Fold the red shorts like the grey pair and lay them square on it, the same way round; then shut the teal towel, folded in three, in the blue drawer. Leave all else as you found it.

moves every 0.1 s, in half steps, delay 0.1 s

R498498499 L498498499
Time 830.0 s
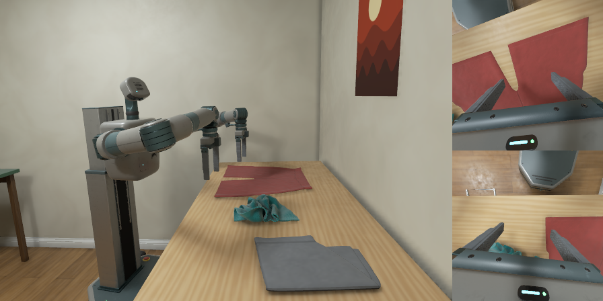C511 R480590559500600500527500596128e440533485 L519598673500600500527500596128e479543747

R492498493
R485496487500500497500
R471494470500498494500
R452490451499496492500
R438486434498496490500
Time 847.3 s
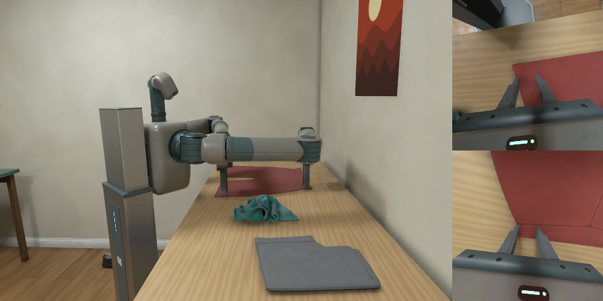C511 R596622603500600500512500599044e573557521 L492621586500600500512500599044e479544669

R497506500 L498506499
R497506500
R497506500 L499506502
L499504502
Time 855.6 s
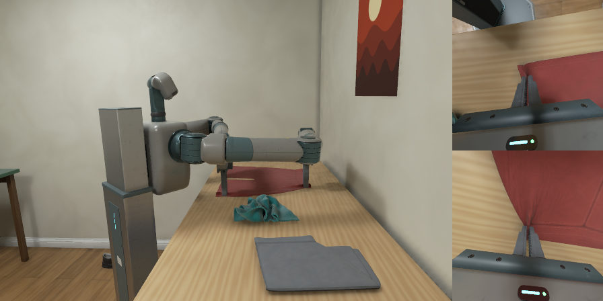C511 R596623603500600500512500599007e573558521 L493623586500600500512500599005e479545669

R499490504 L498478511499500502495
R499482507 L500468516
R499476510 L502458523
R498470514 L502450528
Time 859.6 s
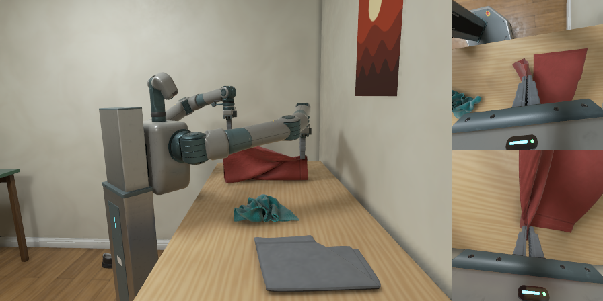C511 R601593639500600500512500599007e565540563 L502566654500600500512500599002e435516703

hold
hold
hold
hold
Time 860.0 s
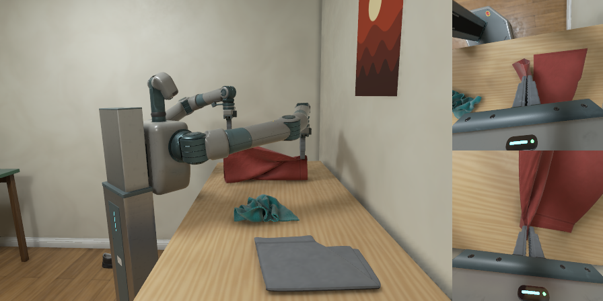C511 R601593639500600500512500599007e565540563 L502566654500600500512500599002e435516703

hold
hold
L497496500
hold
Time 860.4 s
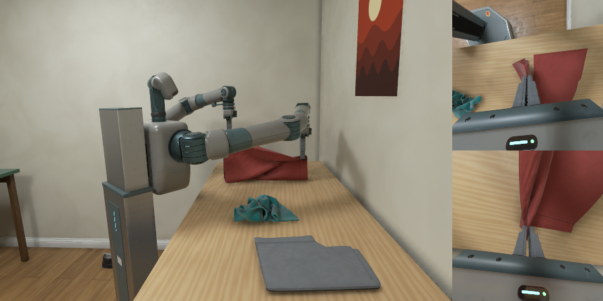C511 R601593639500600500512500599007e565540563 L502566654500600500512500599002e435516703

hold
hold
hold
hold
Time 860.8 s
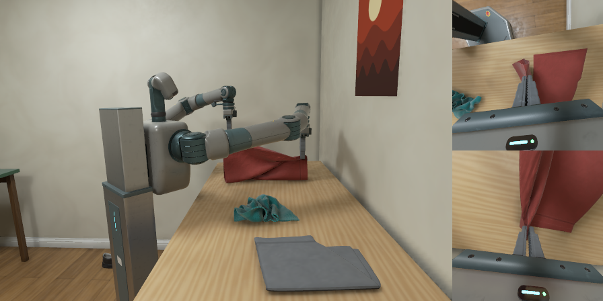C511 R601593639500600500512500599007e565540563 L502566654500600500512500599002e435516703

hold
hold
L497498497
R498496496 L498498496 B501501500
R497496495 L498498493
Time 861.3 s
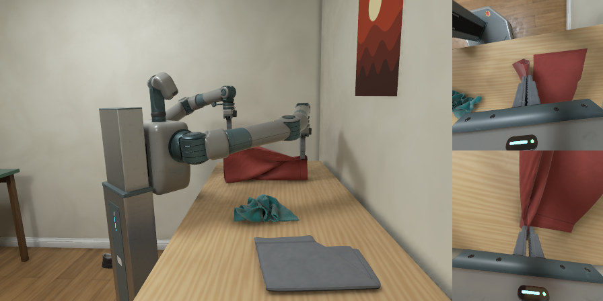C511 R601593639500600500512500599007e565540563 L502566654500600500512500599002e435516703

R497498492 L497498492 B502502500
R496498489 L496498489 B503503500
R496498486 L496498486 B505504500
R495498485 L496500486 B505504500
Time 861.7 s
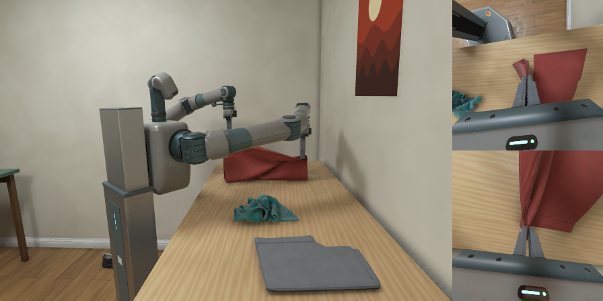C511 R601593639500600500512500599007e566540563 L502566654500600500512500599002e435516704

R494498482 L494500482 B506505500
R495498478 L494498479 B506506500
R494496476 L494496476 B507506500
R494498476 L495498475 B508506500
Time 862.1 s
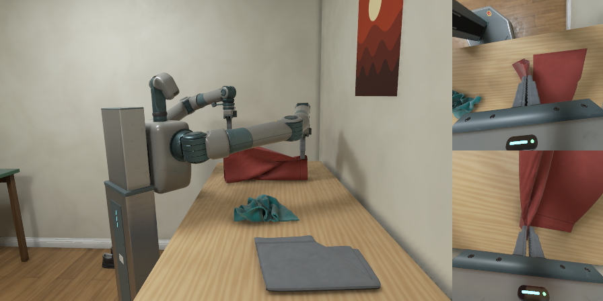C511 R601593639500600500512500599007e567541562 L502566654500600500512500599002e437515706

R495498472 L495498472 B509507500
R495498469 L493498471 B509508500
R493498468 L492498469 B509509500
R492496467 L492496467 B510509500
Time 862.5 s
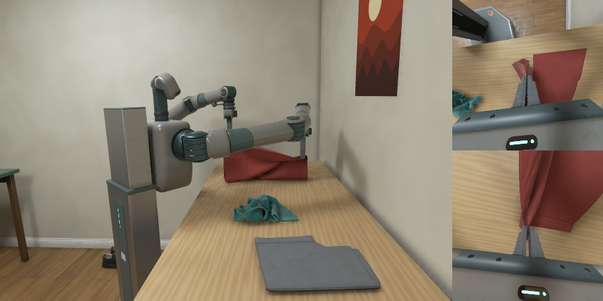C511 R602593640500600500512500599007e570541562 L502566654499600500512500599002e439514709

R493496465 L492498464 B511509500
R494498464 L493498462 B511510500
R493498462 L493500462 B512510500
R491498461 L491498461 B512511500
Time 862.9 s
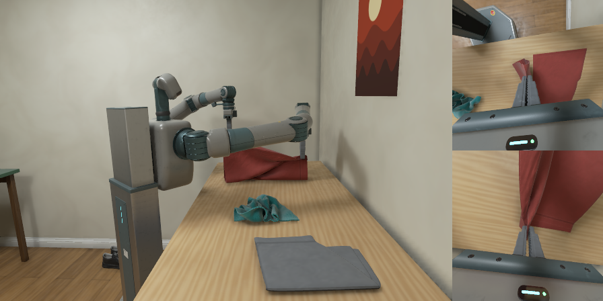C511 R601593640500600500512500599007e572542561 L502566654500600500512500599002e443513713

R490496460 L491498461 B513511500
R491498458 L493498459 B513511500
R491496458 L491498458 B513511500
R492498457 L492498457 B513511500
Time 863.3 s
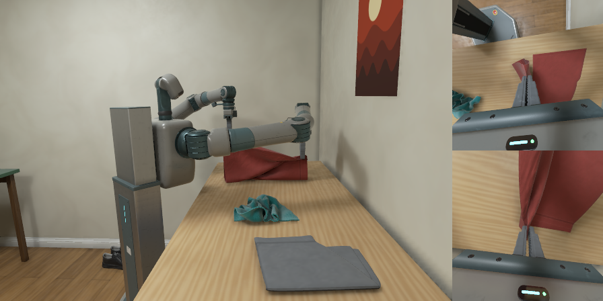C511 R601593640500600500512500599007e575543560 L502566655500600500512500599002e447512717

R492496457 L490498457 B513512499
R492496457 L491498458 B513512500
R492498457 L491498458e517488480 B513512500
R491498458 L490498457 B514511500
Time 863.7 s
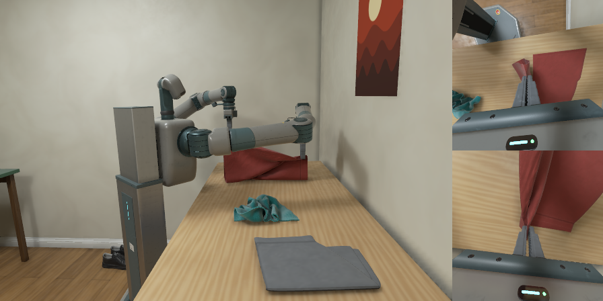C511 R602593640500600500512500599007e577543560 L502566655499600500512500599002e451510721

R492498457 L490498457 B514511500
R492496457 L490498457 B513511500
R491496458 L491498458 B513512500
R488496458 L491496458 B513512500
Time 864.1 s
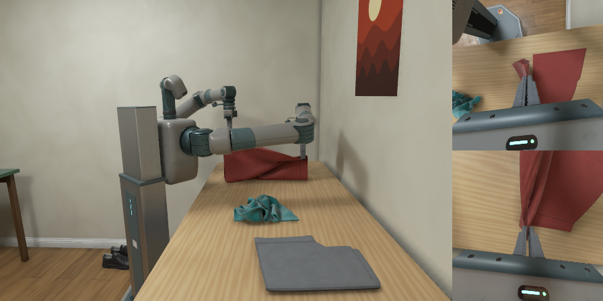C511 R602593640500600500512500599007e579544560 L502566655499600500512500599002e456507724

R490496460 L493498459 B513511500
R491498461 L493498462 B512510500
R494498461 L491498461 B512510500
R493498462 L491498461 B511510499
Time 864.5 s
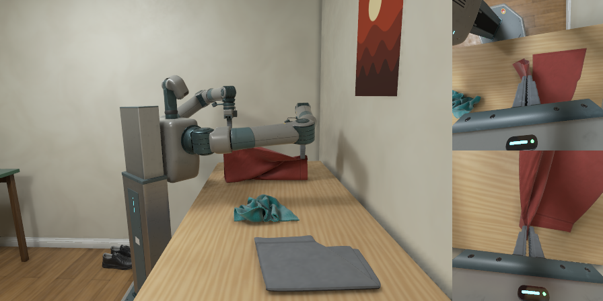C511 R602593640500600500512500599007e579545560 L502566655499600500512500599002e460505727

R490496465 L490498465 B511510499
R492496467 L490498465 B511509500
R493498468 L490498468 B510509500
R495498469 L492498469 B509508500
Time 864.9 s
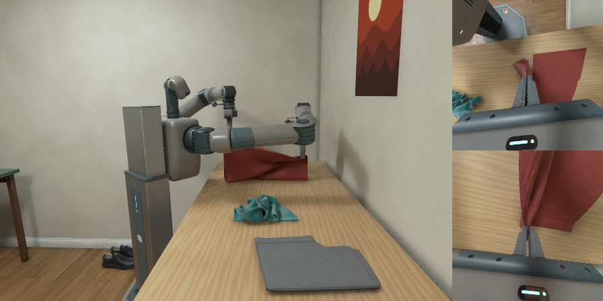C511 R602593640500600500512500599007e580545560 L502566654500600500512500599002e464504730

R493498471 L493498471 B509508500
R492496472 L494498474 B508507500
R495498475 L494498476 B507506500
R494498476 L493498478 B507505500
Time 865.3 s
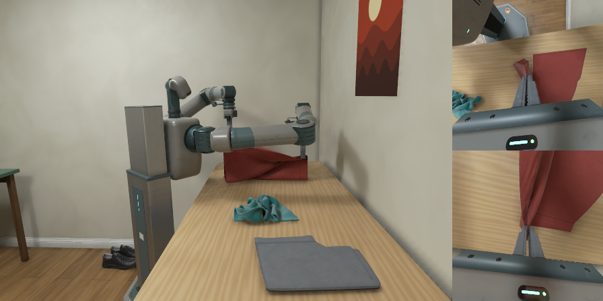C511 R602593639500600500512500599007e580546560 L502566654500600500512500599002e467503731

R494496479 L494498479 B506505500
R496498483 L496498483 B505505500
R495496488 L495498485 B504504500
R493496489 L495498488 B504503500
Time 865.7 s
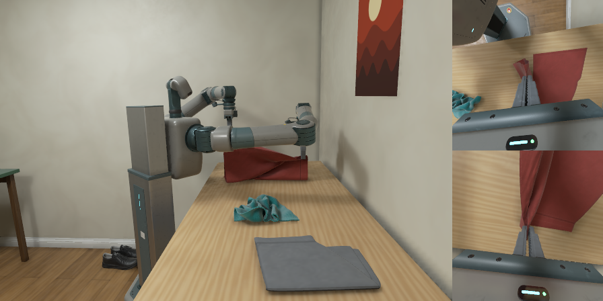C511 R602593639500600500512500599007e580546559 L503566654499600500512500599002e469502732

R496496489 L495500490 B503503500
R497498492 L497498492 B502502500
R497498495 L495498496
hold
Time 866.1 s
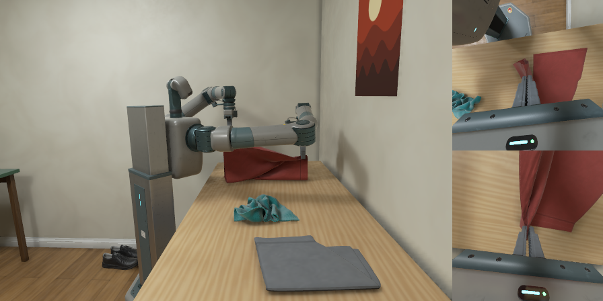C511 R602593639500600500512500599007e580546559 L502566654499600500512500599002e470501732

hold
hold
hold
hold
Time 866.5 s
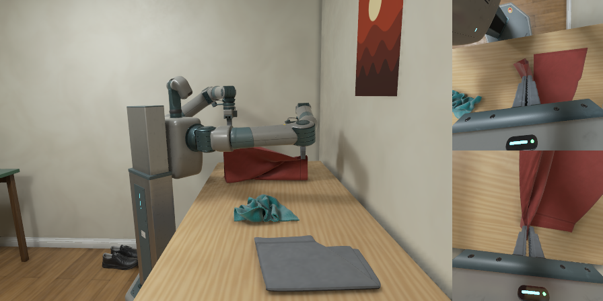C511 R602593638500600500512500599007e580546559 L502566653500600500512500599002e470501732

hold
hold
hold
hold
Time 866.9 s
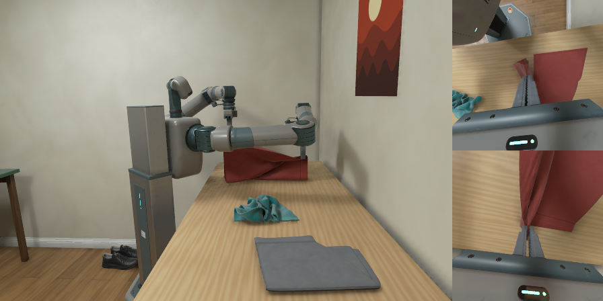C511 R602593639500600500512500599007e580546559 L502566654500600500512500599002e470501732

hold
L497500503
R497498503498500499500 L498502506497500500500
R498500509497500500500 L498504514
R498502514494498500500 L500508524494498500500
R499502520492498501500 L501512535492498501500
R499504523490498499500e506486542 L502516544490498499500
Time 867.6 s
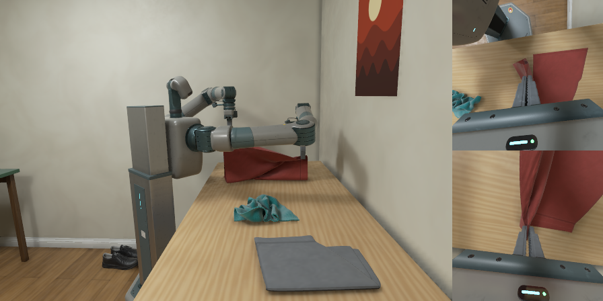C511 R602594640500600498512502599007e580546561 L503567656499600498512502599002e469503734

R499506528489498501500e505476546 L503522552487498500500
R501508530487498500500e504466554 L503526558487498500500
R501510533486498501500e503468561 L505530559486498501500
R503510534486498501500e504478566 L505530562486498501500
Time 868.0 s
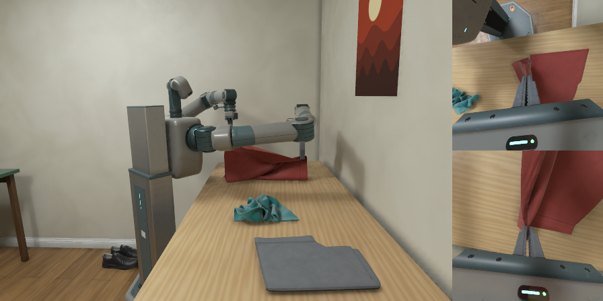C511 R602595644499600492511508599007e581543569 L504571664499600491510509599002e465510744

R501512533486498501500e502480568 L505532559486498501500
R501512533486498501500e500478568 L505532559486498501500
R500514531487498500500e498478567 L505534559484498500500
R501512533487498500500e497482571 L505534559484498500500
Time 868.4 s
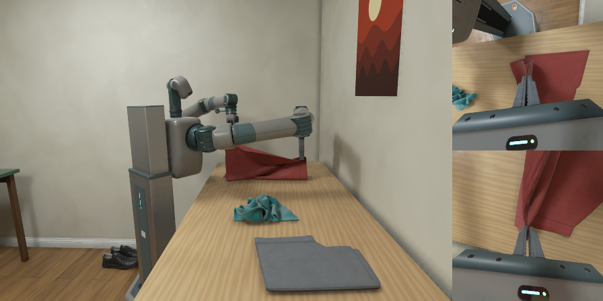C511 R603598650498599483509517598007e581538579 L505577674498598483509517598002e458520755

R500512531487498500500e496482573 L505536559486498501500
R501514530486498501500e494490574 L504538556486498501500
R501516530487498500500e493494570 L504540556489498501500
R501516530487498500500e490492570 L504540556489500501500
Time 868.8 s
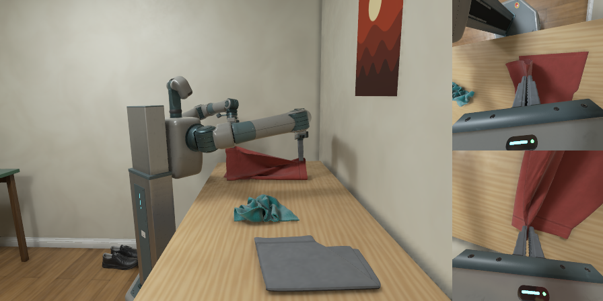C511 R603600655498597475508525597007e580535590 L506583684498597474508526596002e450530763

R501518530489498498500e488488572 L506542555489500501500
R501518530489500501500 L506544555489500501500
R501520530489500501500 L504546554490500499500
R502520528489500501500 L504548554490500499500
